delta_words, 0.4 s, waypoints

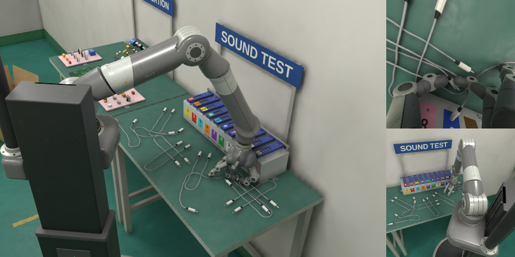R 198 1106 1240, -4 100 2, -88 -4 47, 10, tips 0 -17 157, 30 111 167, 0 16 159, -30 109 169. Base. Camera 1912, 1 57 82, 100 -1 0

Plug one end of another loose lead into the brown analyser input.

R right 7 down 1 near 4 tipnear 1 tipright 2 close 5t500503499i500493504m500498499r500494504 B500500500
